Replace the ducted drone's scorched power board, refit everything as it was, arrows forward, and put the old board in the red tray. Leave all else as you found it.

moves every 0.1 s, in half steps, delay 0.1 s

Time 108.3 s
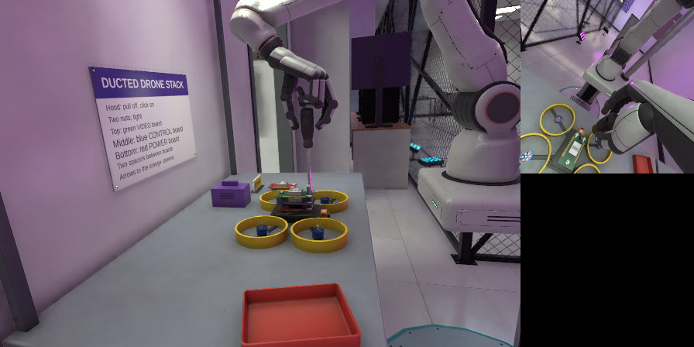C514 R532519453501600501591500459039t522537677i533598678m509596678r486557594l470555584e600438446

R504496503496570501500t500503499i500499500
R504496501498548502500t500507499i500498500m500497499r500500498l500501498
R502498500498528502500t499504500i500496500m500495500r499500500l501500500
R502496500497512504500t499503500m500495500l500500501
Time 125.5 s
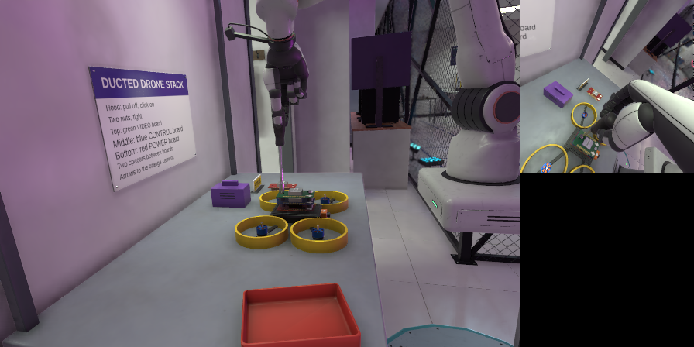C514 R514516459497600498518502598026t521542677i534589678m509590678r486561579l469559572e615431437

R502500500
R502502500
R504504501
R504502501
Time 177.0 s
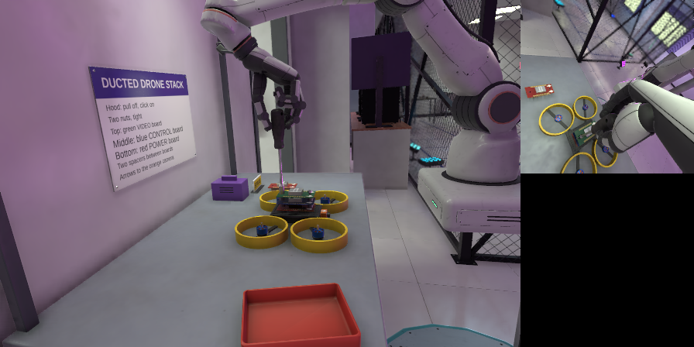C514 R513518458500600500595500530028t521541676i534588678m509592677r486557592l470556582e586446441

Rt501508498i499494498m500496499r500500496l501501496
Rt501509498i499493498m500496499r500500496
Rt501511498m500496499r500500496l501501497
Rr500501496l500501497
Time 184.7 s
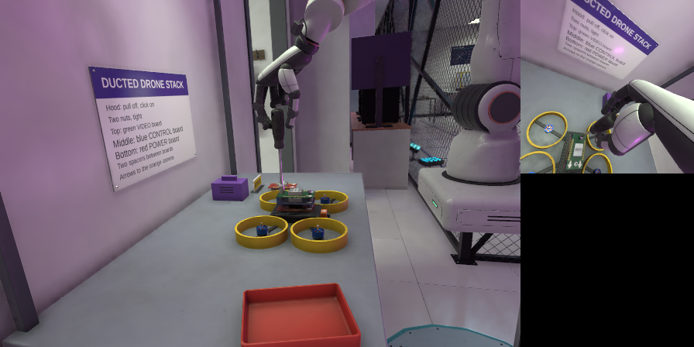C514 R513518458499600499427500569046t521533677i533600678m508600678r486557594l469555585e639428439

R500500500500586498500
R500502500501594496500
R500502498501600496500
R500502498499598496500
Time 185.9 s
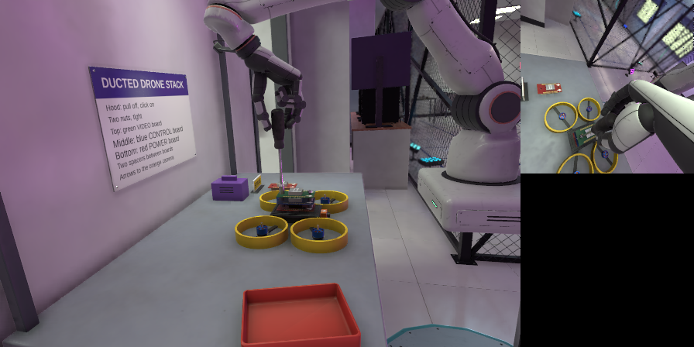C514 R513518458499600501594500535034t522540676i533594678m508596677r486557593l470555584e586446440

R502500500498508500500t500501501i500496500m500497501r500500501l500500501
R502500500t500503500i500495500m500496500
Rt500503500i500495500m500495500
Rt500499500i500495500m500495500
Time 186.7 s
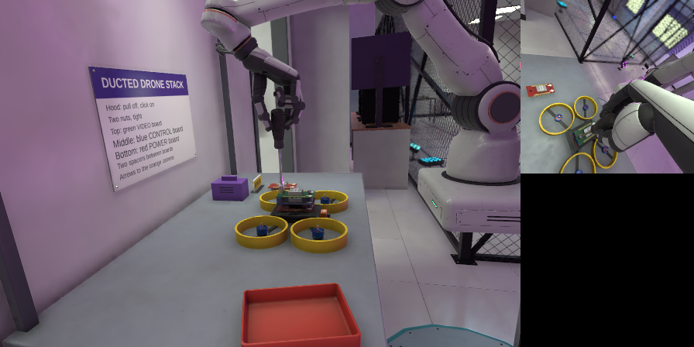C514 R513518458500600499592500539025t522544676i534588677m509591677r486557591l470555582e588445439

R504494499502408502500t501517496r500500496l501501496
R504494499502398502500t501516496r500500496
R502496500502394502500t501515496r500501496l500501497
R504494501502396502500m499492497r500501496l500501497
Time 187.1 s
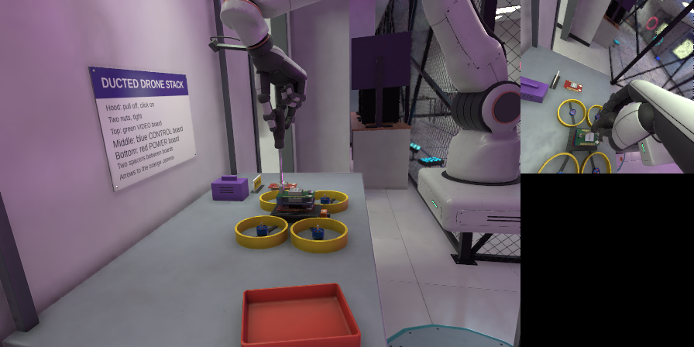C514 R513518458500600499547500588024t522544676i534588678m509591677r486557586l470556578e605435436

R504494501502398502500r499501496l500501497
R504494503501402504500r499501496l500501497
R504494503501400504500l500501497
R504492503501402504500t501515496r500502498l500501498
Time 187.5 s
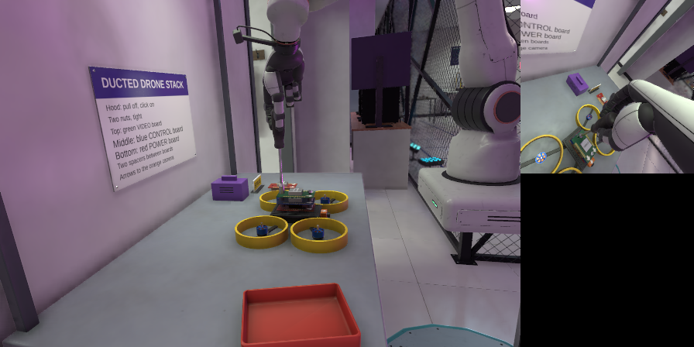C514 R513519458501600500471501596024t522544676i534588678m509591677r486558582l469558574e629428438

R504492503501418504500
R504494503499430504500r500502499l500501499
R504494503499434504500
R504494503499442504500
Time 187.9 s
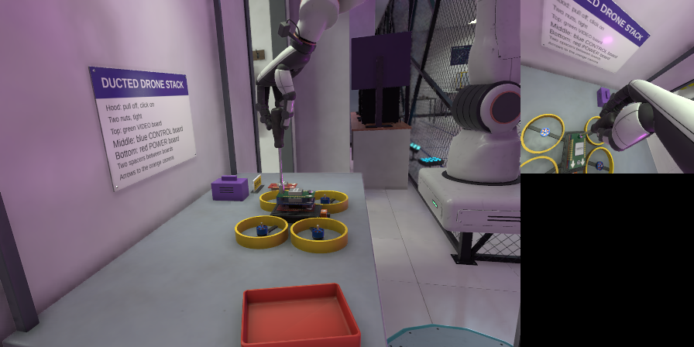C514 R513519458502600500421501562024t522544676i534588678m509591677r486560580l469559572e642428439

R501494504499454504500
R501496504499458504500
R502496502498458502500
R502496502498458502500
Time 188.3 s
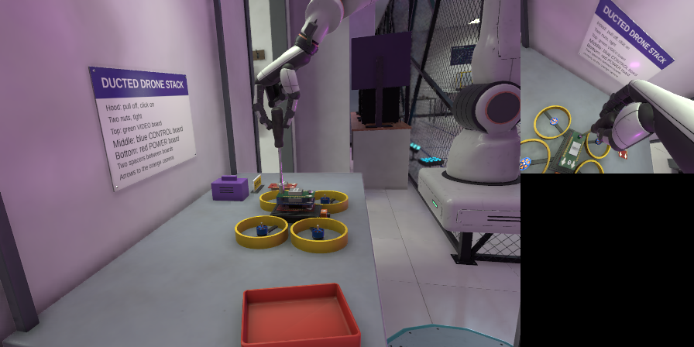C514 R513518458501600501404501529024t522544676i534588678m509591677r486560580l469560572e644428439

R501496504500458502500
R501496504500458502500
R502496502498458502500
R502496502498458502500
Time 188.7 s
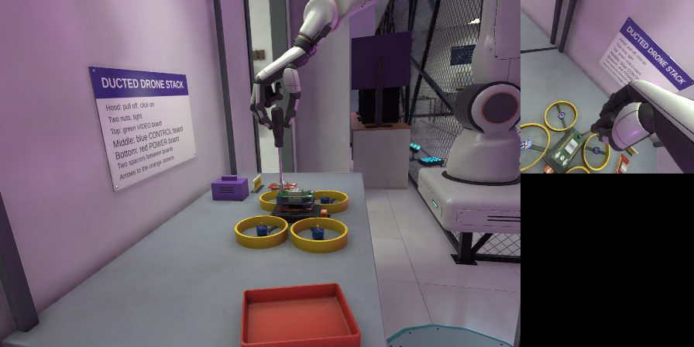C514 R514518458501600501400501498024t522544676i534588678m509591677r486560580l469560572e642428439

R502496502498456502500
R500496502498452502500
R500498502498444502500
R500498502500440502500
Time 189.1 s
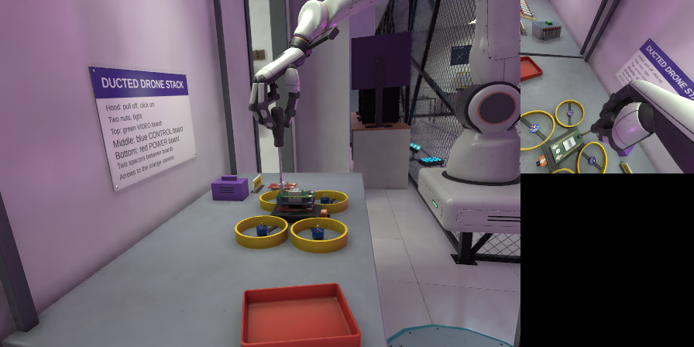C514 R513518458500600501407500463024t522544676i534588678m509591677r486560580l469560572e634428441

R502498502500436500500
R502498502498426498500
R502500502498414498500
R500500500498410500500
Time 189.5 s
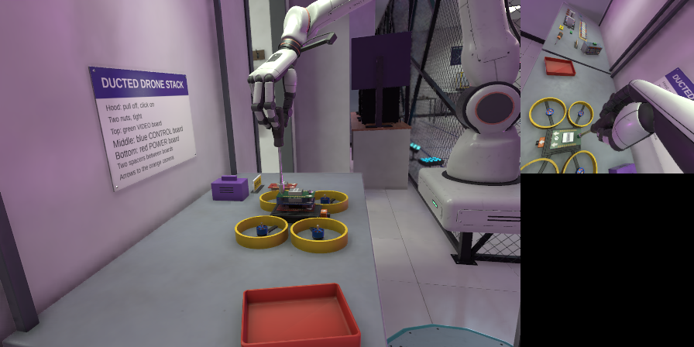C514 R513518458499600501439500421024t522544676i534588678m509591677r486560580l469560572e620430448

R502502500498406498500
R502502500499412496500
R500502500499428496500
R502500500499450496500t501509498i499495499m500495499
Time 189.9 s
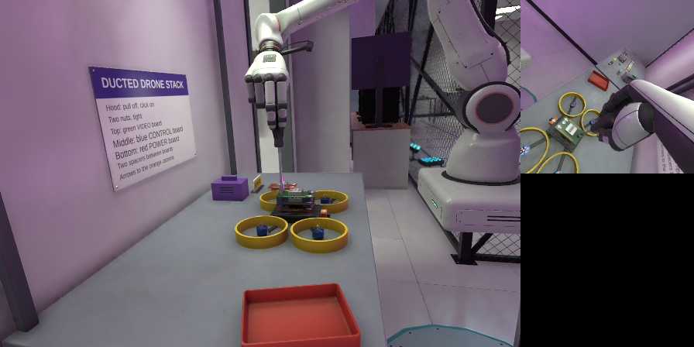C514 R513518458498600500501500400024t522544676i534588678m509591677r486560580l469560572e602438454

R502500498499482496500t500502500i500499500m500499500
R502500500500508498500t500499500i500501500m500501500
R504498501500522498500t500499500i500502500m500502500
R504496501500532498500t500498499m500502499
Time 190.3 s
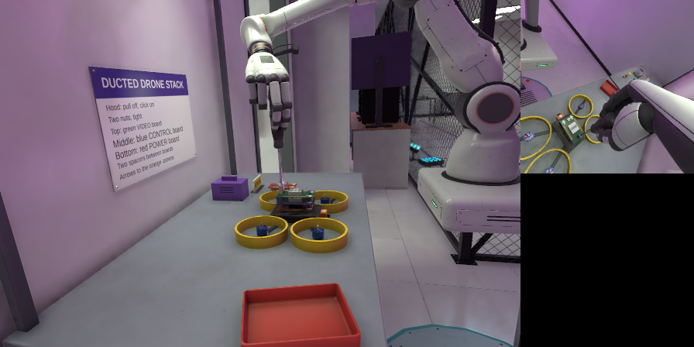C514 R513519458499600500510500401027t522542677i534589678m509592678r486560580l469560572e600438455

R504496501500546500500t500498500i500503500m500503500
R504496501500564502500t500493500i500508500m500507500r500499502l501498503
R504496501500580502500t500492500i500509500m500507500r500495505l500498505
R504496501500590502500t500493500i500507500m500504500r500498508l501497508
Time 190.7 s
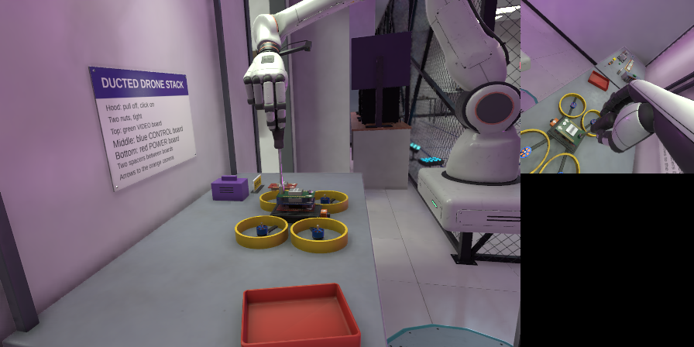C514 R513519458501600500471500404037t522538676i534595678m509598678r486560581l469558574e612433451

R504494501500588502500r500499506l501498507
R504496499499584504500r500500504l500500504
R502496498499576504500r500500503l500500502
R502496498502566502500r500500503l501500503
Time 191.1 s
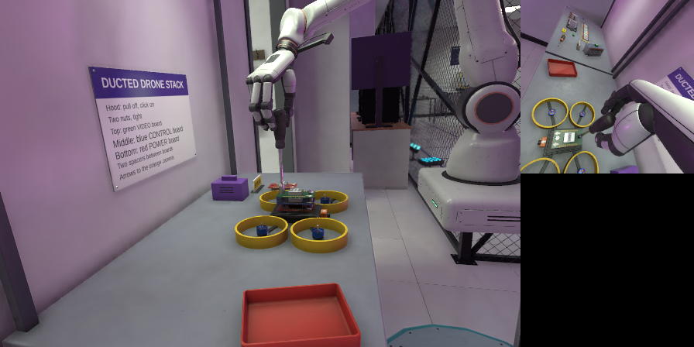C514 R513518458501600499419500442046t521533676i534600678m509600678r486557589l469556581e630428443

R502496500502558502500r500500503l501499503
R504498499502554502500r500500503
R504498499502550500500
R502498498502546500500r500500502
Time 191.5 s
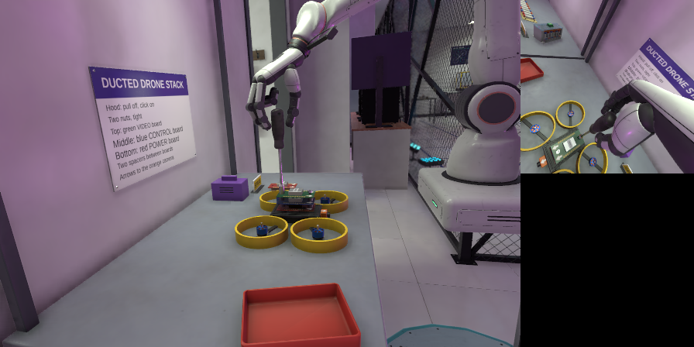C514 R513518458501600499403500477046t521533676i534600678m509600678r486557592l470556584e638428440

R500498498502544500500
R502500498502542500500
R502500498502542500500
R502498500502542500500
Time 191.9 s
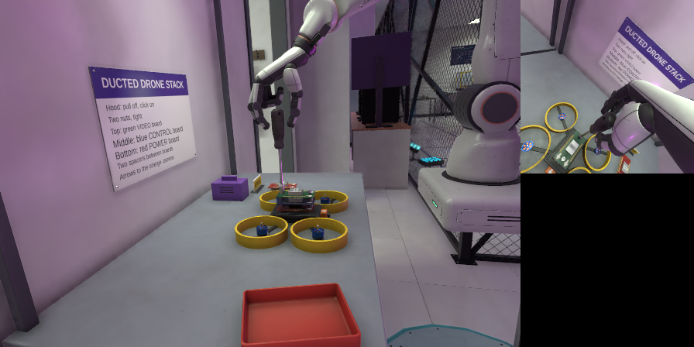C514 R513518458500600499401501515046t521533676i534600678m509600678r486557594l470555584e644428438

R502498500502542500500
R502500500502542500500
R500500500502544498500
R500500500500546498500
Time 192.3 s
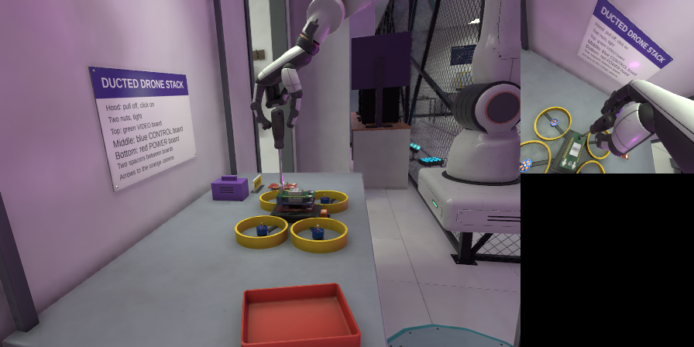C514 R513518458499600499411500546046t521533676i534600678m509600678r486557594l470555584e644428439

R500500500500556498500
R502500500502568498500
R500500498502576498500
R500500498501588496500
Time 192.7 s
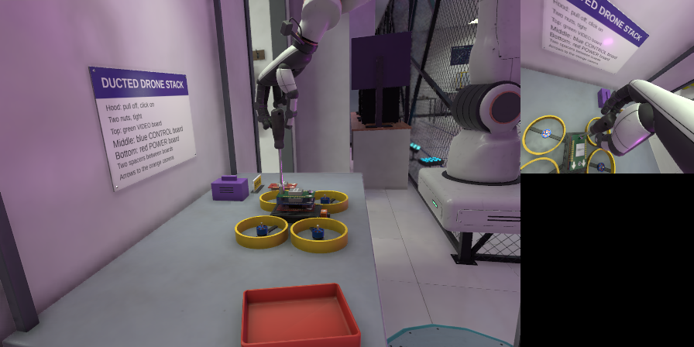C514 R513518458499600499440500580046t521533676i534600678m509600678r486557594l470555584e636428439

R500502500501596496500
R500504500501600496500
R500504500499600496500
R500502500499602496500
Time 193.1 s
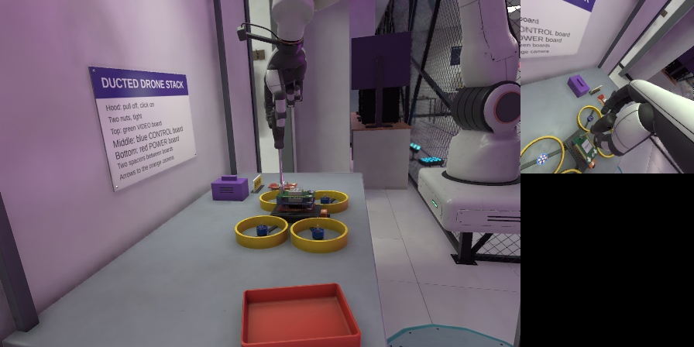C514 R513518458498600500509500600046t521533676i534600678m509600678r486557594l470555584e613432436

R502502502499602496500t500502500i499497500m500497500
R502504502497602495500t500504500i499495500m500495500
R502504500497600495500t500504500
R502502500496584497500t500499500i501500500m501500500
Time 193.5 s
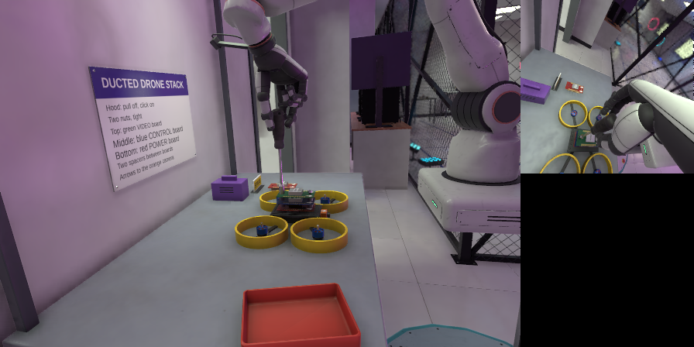C514 R513518458499600501576501565040t522535676i533596678m509597678r486557594l470555584e592442438

R502502500496558497500t500504500i500498500m500498500r500500499l501500499
R504500503498534498500t500501500i500498500r499500500l501500500
R504500501498516500500t500504500i500495500m500495500
R504500501498506500500t500504500i500495500m500495500l500500501
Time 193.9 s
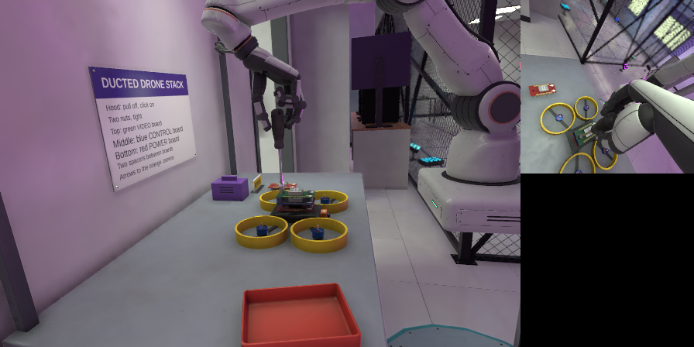C514 R513518458500600501595500532036t522538676i533594678m509595678r486557594l470555584e586446440

Ri500495500m500495500
Rt500504500i500495500m500495500
Rt500499500i500498500m500501500
R502498500500496500500t500507499i500498499m500498499r500500498l500500499
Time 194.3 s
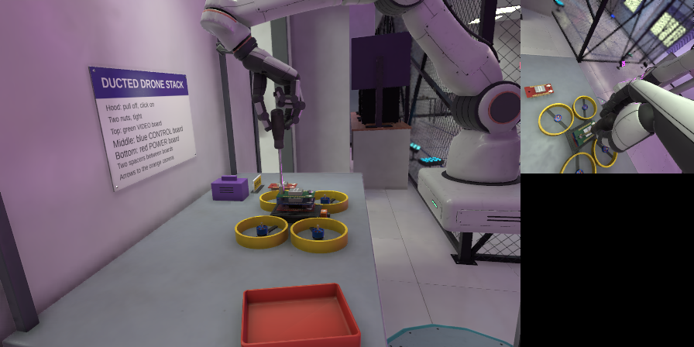C514 R513518458500600500595500530029t522539677i534589678m509590678r485557594l470555585e585446441

R502498500500478500500t501514496i499495498m500495497r501500496l501500496
R504498501500454502500t501516496i499494498m500493497
R504496501500426502500t501512497r500500496l501501496
R504496501502404502500t501514497i499493498m499493498r500500496l501501496
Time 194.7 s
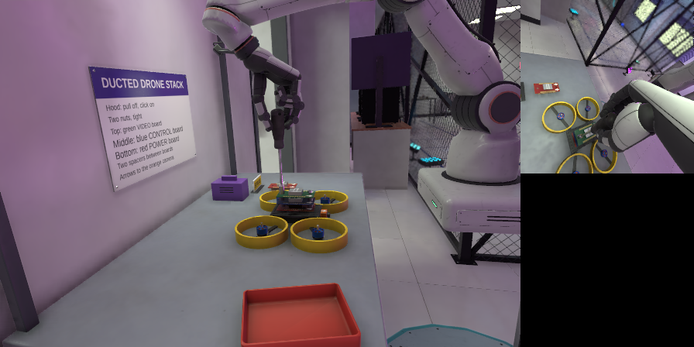C514 R513518459500600499585500552027t522542676i534589678m509590677r486557590l470556581e592442438

R502494500502396502500t501516496i499492498m499492497r500500496
R502494500502396502500r500501496l501501497
R504494501502396502500r500501496l500501497
R504494501501398504500r500501496l500501497
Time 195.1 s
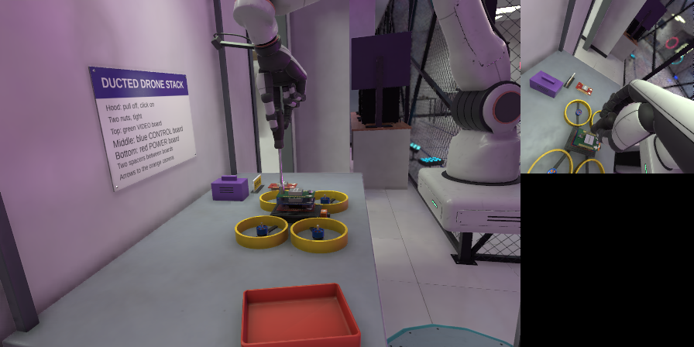C514 R513518458501600499525501597026t522542676i534589678m509590678r486557585l470557577e612432436

R504494501501398504500
R504494501501402504500r499501497l500501497
R504492501501408504500
R504492503501422504500
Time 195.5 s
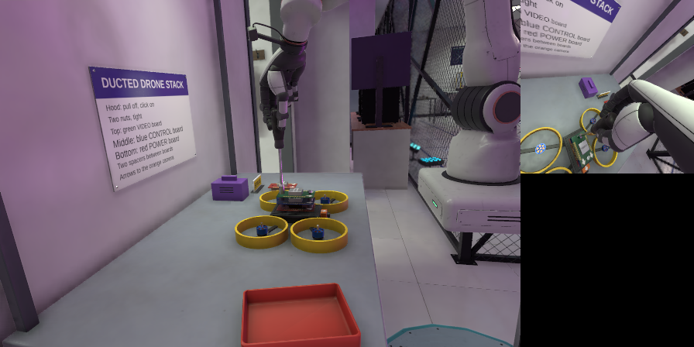C514 R513519458502600500451501587026t522542676i534589678m509590678r486558581l470558573e634428439

R504492503499432504500r500502499l500501499
R504494503499436504500
R503494505499446504500
R501494504499454504500r499502499
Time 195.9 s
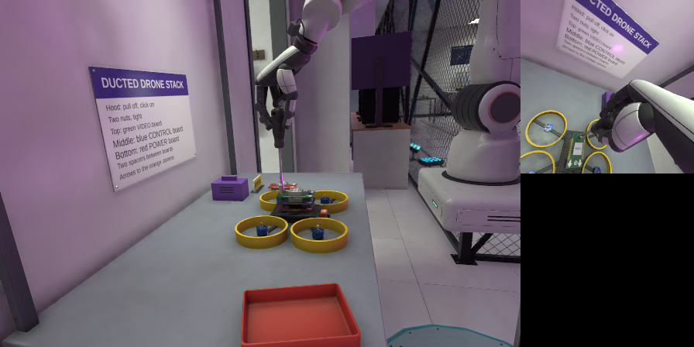C514 R513518458501600500414501551026t522542676i534589678m509590678r486560580l469560572e643428439

R502494502499458504500
R502496502500458502500
R501496504500458502500
R501496504498458502500
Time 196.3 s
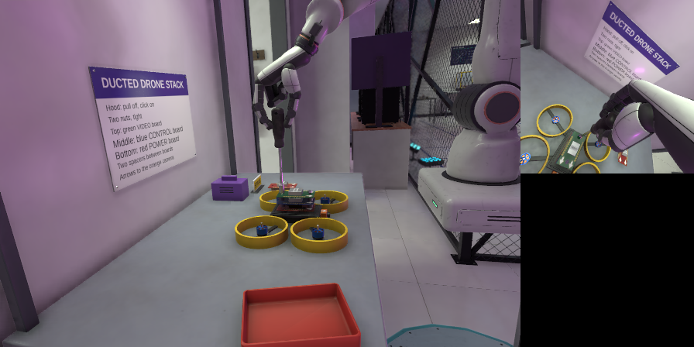C514 R513518458501600501402500521026t522542676i534589678m509590678r485561579l469560572e644428438

R501496504498458502500
R502496502500458502500
R500496502500458502500
R500496502498456502500
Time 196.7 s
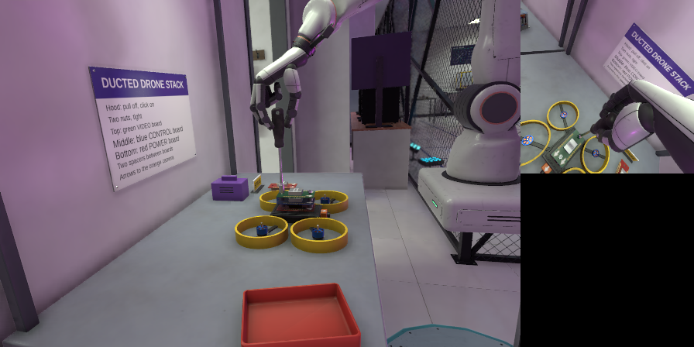C514 R514518458500600501401500489026t522542676i534589678m509590678r485561579l469560572e641428439

R500496502498450500500
R502496502498444500500
R502496502498438502500
R502498502498434502500
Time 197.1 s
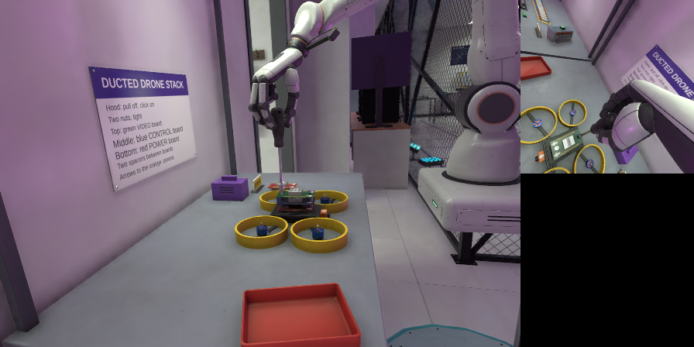C514 R513518458500600501412500452026t522542676i534589678m509590678r485561579l469560572e631428443

R500498502500424500500
R500500502500416498500
R502500502498410498500
R502500502498406498500
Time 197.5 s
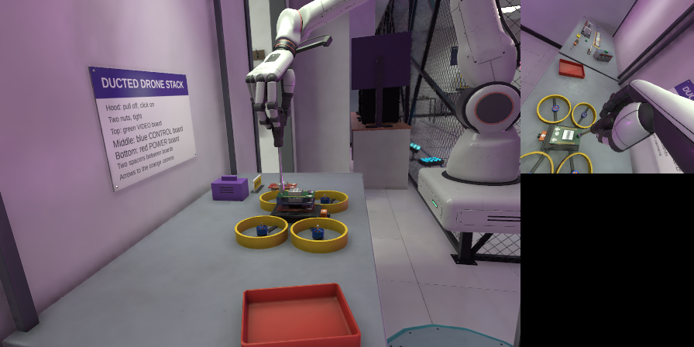C514 R513518458499600501454500411026t522542676i534588678m509590678r485561579l469560572e614432451

R502500500498410498500
R500502498501428496500
R502500500501454496500t500509498i499495499m500496499
R502500500499486496500t500501500i500499500m500499500
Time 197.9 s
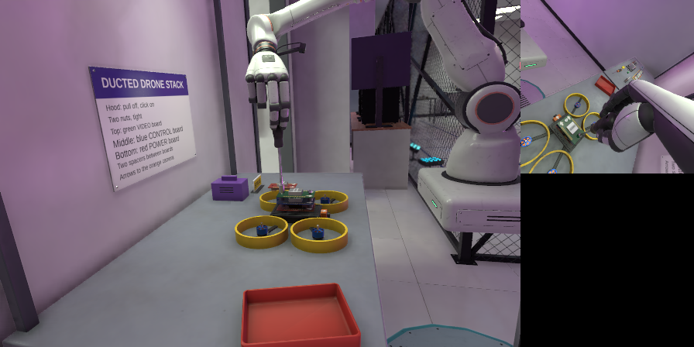C514 R513518458498600500512500401026t522542676i534588678m509590678r485561579l469560572e599439455

R504498501499510496500t500499500i500501500m500501500
R504498501500522498500t500499500i500502500m500502500
R502496500500532500500t500499500i500502500m500502500
R502496500500548500500t500498500i500503500m500503500
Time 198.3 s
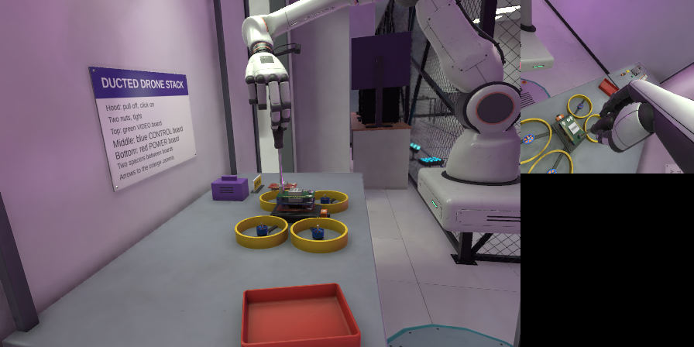C514 R513518458500600500504500400030t522540677i534591678m509592678r485561579l469560572e602438454

R504496501500566500500t500492500i500509500m500507500r500499502l500499502
R506496501500582502500t500493500m500507500r500497509l501497508
R504496501500590502500r501498506l500498505
R504494501500588502500t500499500i499502500m500502500r501496506l501498508
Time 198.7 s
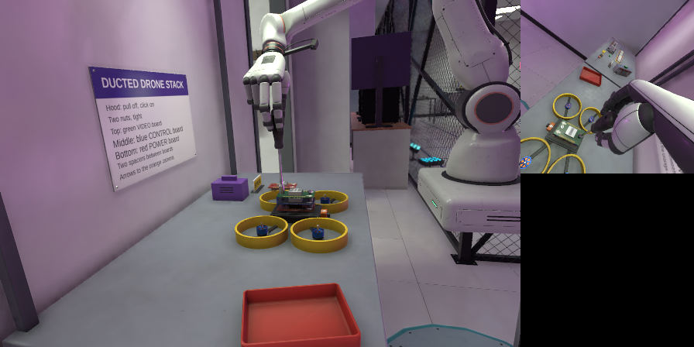C514 R513518459501600500453500412045t521533677i534599678m509599678r486559585l469557577e618431449

R502496500501582504500r500498505l501499506
R504496499501574504500
R505496497502564502500r500500503
R502498498502556502500r500500502l501500501
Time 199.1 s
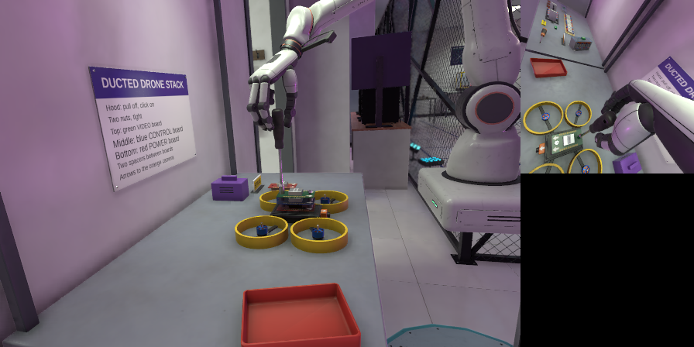C514 R513518458501600499412500453046t521532677i533600678m509600678r486556591l470556584e633428442

R502498500502554502500r500501502
R502498500502550502500r500501502
R502498498502546500500
R502498498502544500500
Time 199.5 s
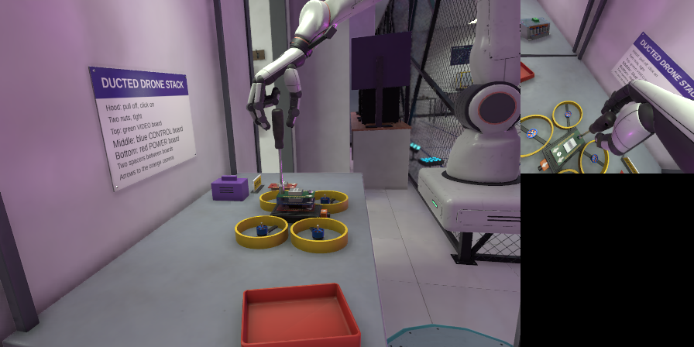C514 R513518458500600499400500491046t521533677i533600678m509600678r486557593l470556584e641428439

R502498498502542500500
R502498498502542500500
R502500500502542500500
R500500500502542500500
